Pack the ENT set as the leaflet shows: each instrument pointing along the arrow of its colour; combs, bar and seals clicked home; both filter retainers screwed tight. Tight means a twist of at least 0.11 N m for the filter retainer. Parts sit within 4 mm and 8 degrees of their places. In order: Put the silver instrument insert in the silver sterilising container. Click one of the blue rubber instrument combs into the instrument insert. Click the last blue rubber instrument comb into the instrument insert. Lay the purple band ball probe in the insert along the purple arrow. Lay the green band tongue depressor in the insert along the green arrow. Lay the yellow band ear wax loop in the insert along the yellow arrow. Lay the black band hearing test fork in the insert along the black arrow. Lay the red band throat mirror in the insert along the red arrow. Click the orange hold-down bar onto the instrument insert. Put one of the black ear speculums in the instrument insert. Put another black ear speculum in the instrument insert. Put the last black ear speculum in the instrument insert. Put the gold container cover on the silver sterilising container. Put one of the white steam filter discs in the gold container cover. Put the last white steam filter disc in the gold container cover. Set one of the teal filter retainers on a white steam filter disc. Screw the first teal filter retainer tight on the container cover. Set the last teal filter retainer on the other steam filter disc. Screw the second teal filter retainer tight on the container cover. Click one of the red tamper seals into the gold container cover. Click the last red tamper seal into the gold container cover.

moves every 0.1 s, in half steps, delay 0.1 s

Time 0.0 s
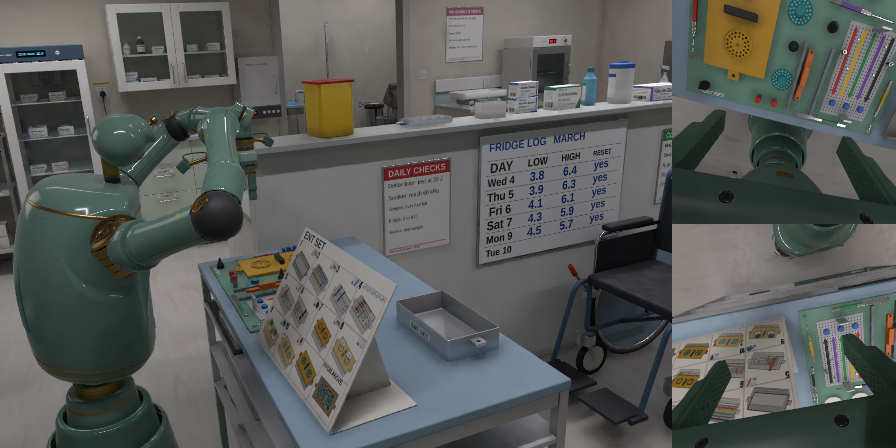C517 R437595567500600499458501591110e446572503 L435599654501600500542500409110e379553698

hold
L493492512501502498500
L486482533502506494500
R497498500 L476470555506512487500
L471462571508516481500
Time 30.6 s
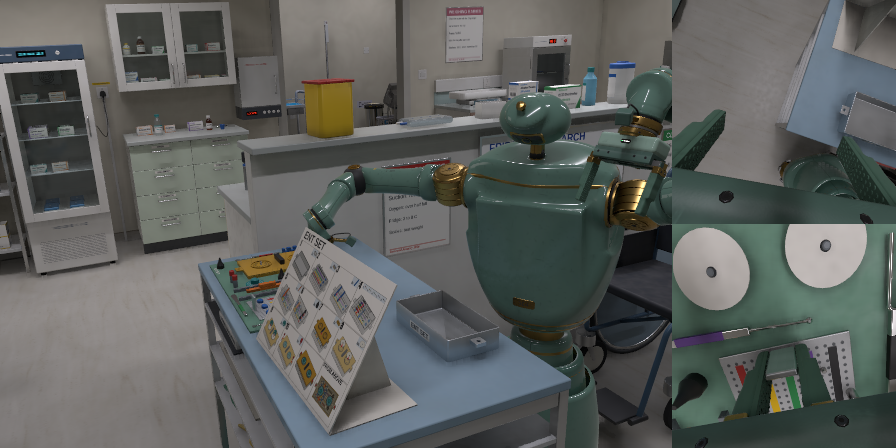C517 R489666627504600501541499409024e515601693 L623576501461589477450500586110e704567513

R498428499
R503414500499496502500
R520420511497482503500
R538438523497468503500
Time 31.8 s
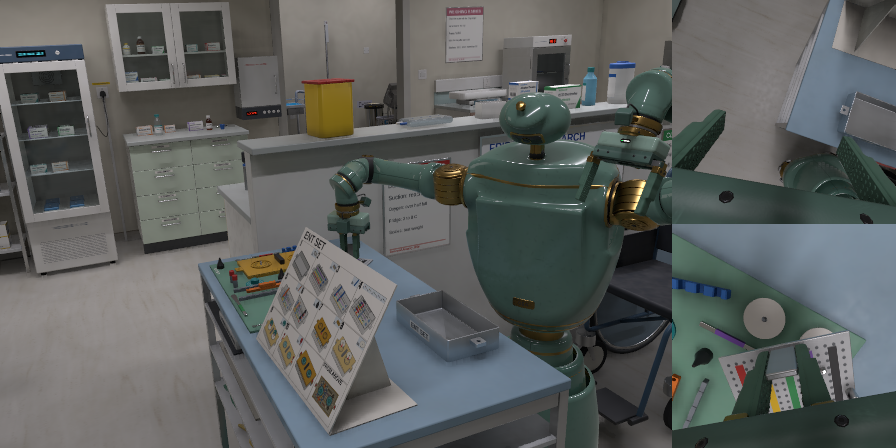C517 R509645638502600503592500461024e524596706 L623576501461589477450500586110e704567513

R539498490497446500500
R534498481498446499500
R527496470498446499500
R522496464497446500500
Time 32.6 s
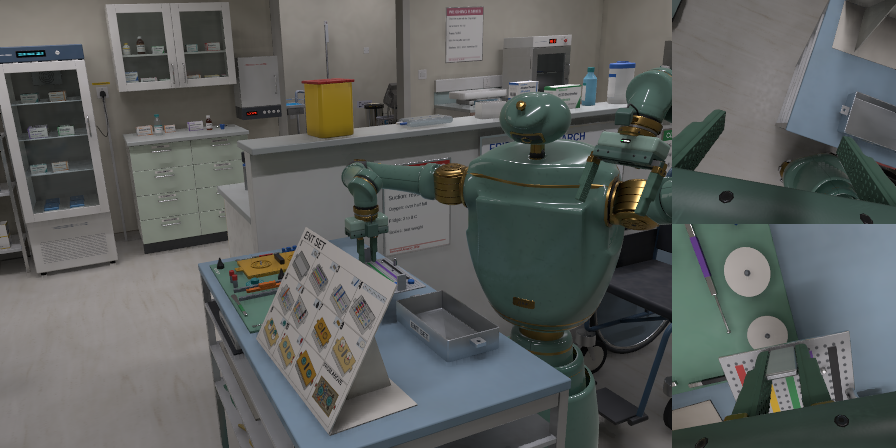C517 R520645626500600503592499540024e517597698 L623576501461589477450500586110e704567513

R510496431496454499500
R511496419496462499500
R517498406
R524498401496502499500
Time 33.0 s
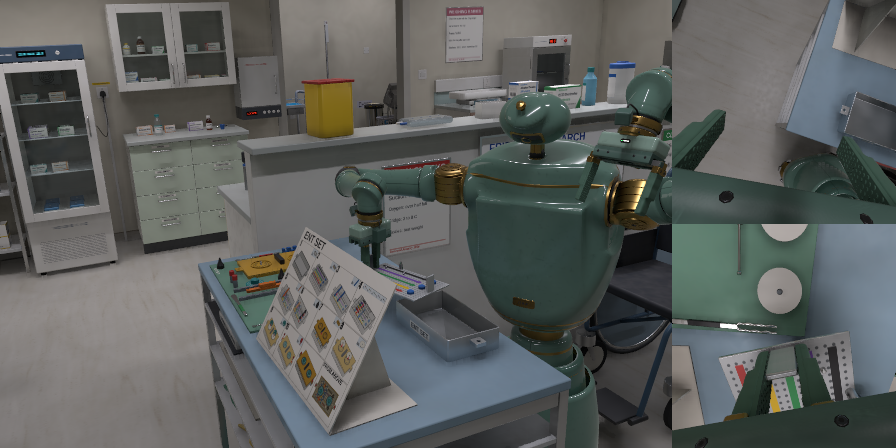C517 R521645611499600502575499566024e510600683 L623576501461589477450500586110e704567513

R540496409496520499500e479496396
R555496426496530499500
R571496450496536499500
R586496470496534499500
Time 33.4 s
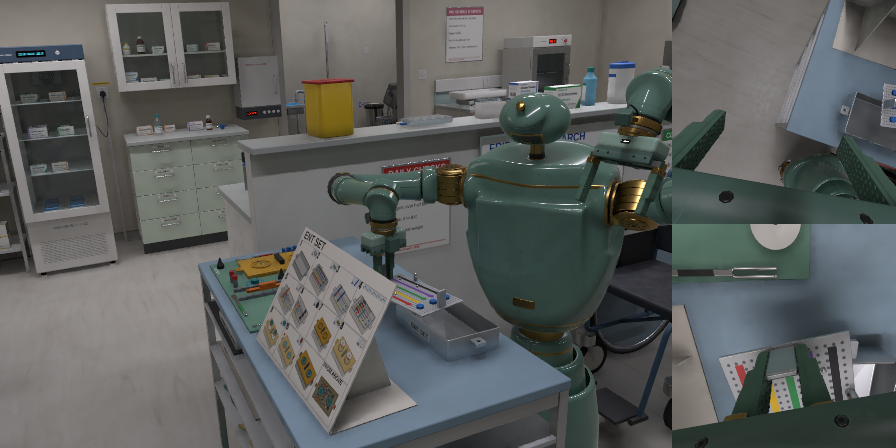C517 R530645593499600501584500554024e504600662 L623576501461589477450500586110e704567513

R597502485496528499500
R597510494497520497500
R574524501
R542534503497500497500
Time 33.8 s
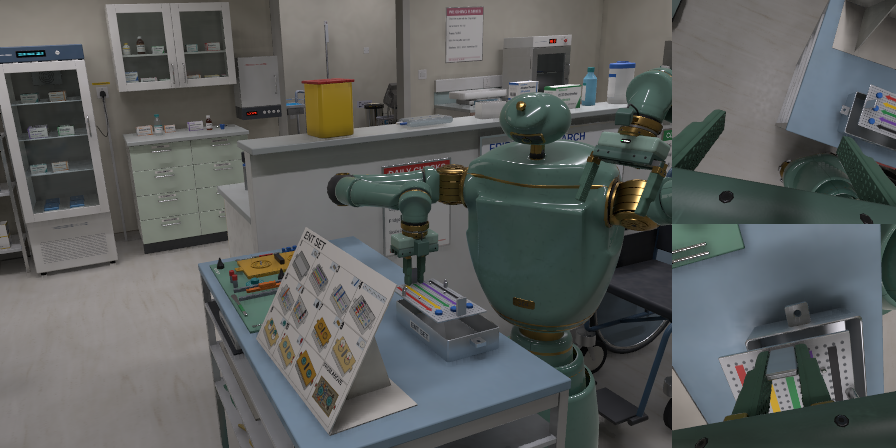C517 R549647590499600500593501537024e504597648 L623576501461589477450500586110e704567513

R517526504
hold
R502498501498500499500
hold
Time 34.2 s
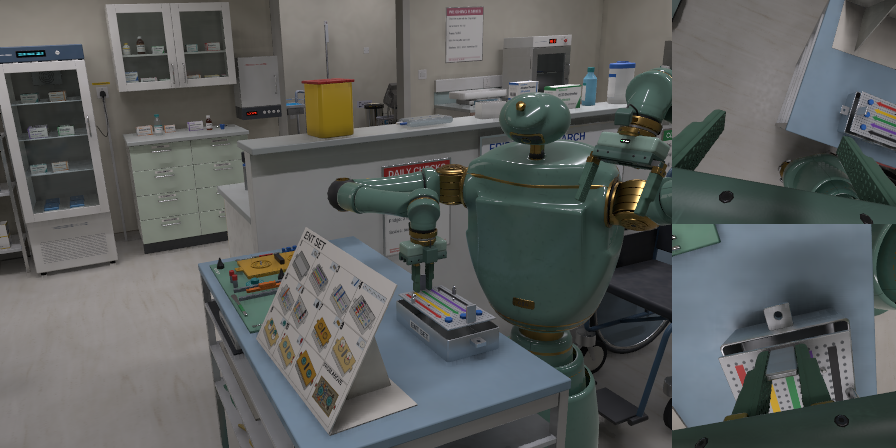C517 R552651591499600500592501538024e504600644 L623576501461589477450500586110e704567513

R500502500
R501524498
R503548500500498500500
R503556503
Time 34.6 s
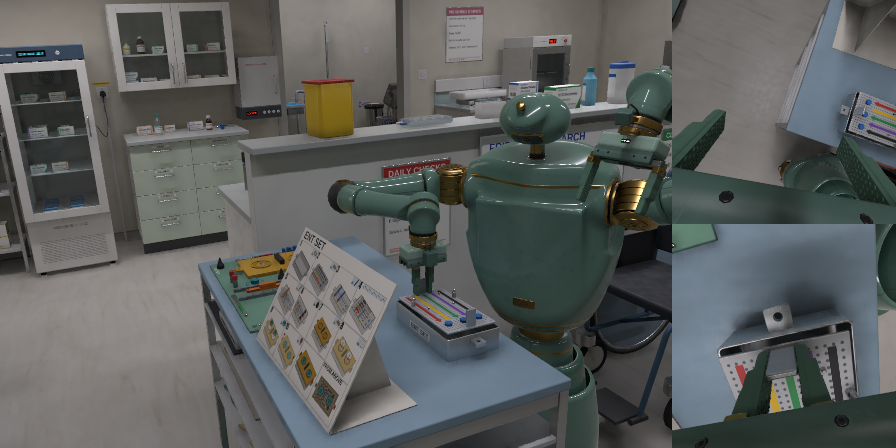C517 R552655590499600500592500538024e504601644 L623576501461589477450500586110e704567513

R502550501
R502536501
R502526501
R500518500
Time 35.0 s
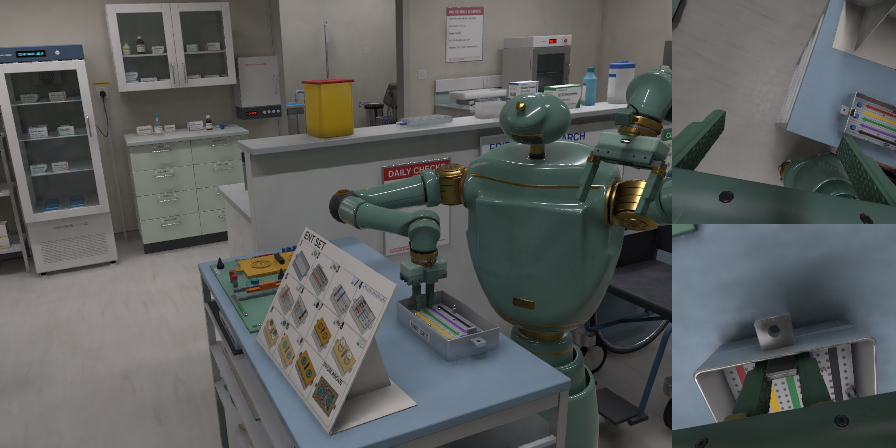C517 R553665591499600501592500539024e505609644 L623576501461589477450500586110e704567513

R500514500
hold
R502500501
hold
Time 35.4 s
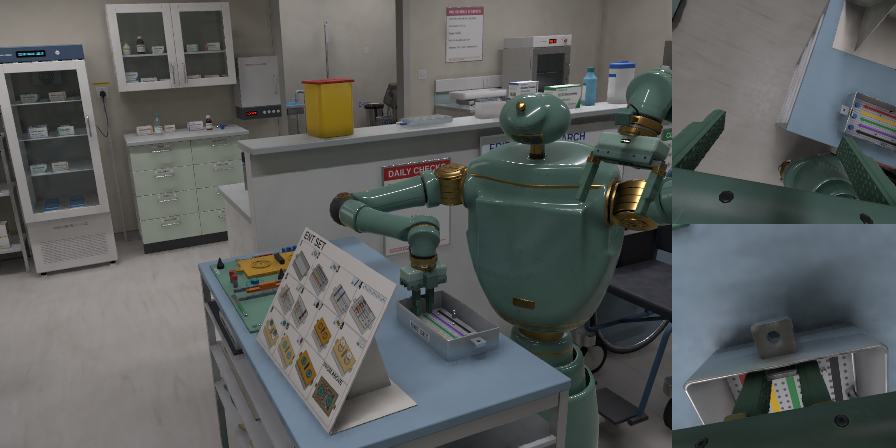C517 R553667591500600501592500539024e505611644 L623576501461589477450500586110e704567513

hold
R500500500500500500510
R500500500500500500508
hold
hold
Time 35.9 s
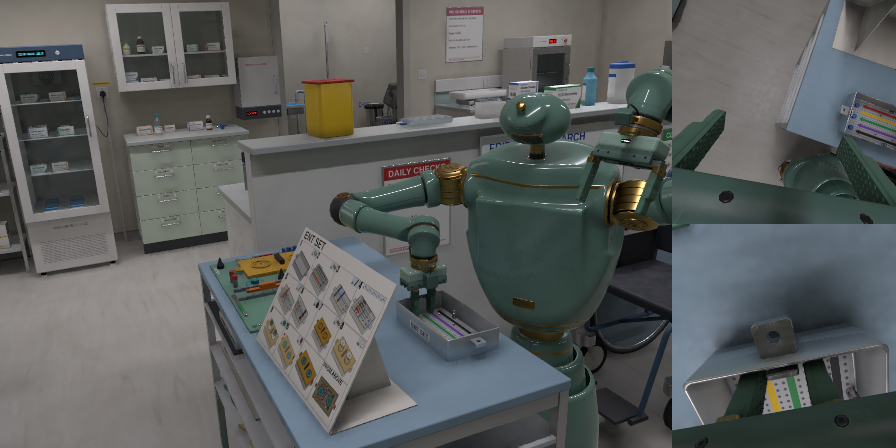C517 R553668590500600502592500539032e505611644 L623576501461589477450500586110e704567513

hold
hold
R502482501
R502462501
